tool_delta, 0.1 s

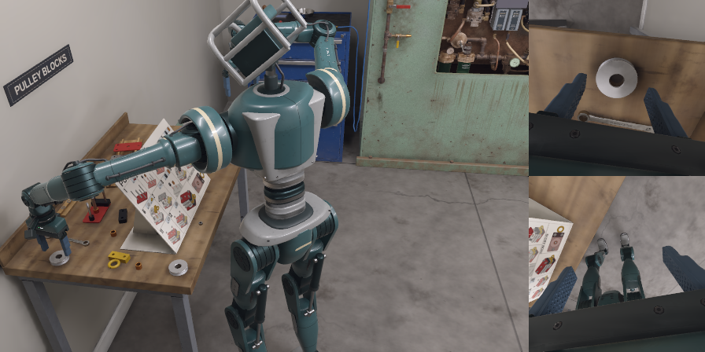R -105 692 1606, 0 100 0, 82 0 57, 110. L -689 995 1109, 0 100 0, -95 0 30, 74. Base. Camera 1042, -2 56 83, 100 4 0

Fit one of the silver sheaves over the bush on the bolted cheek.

R500500500 L500500503500500501500 B500500500
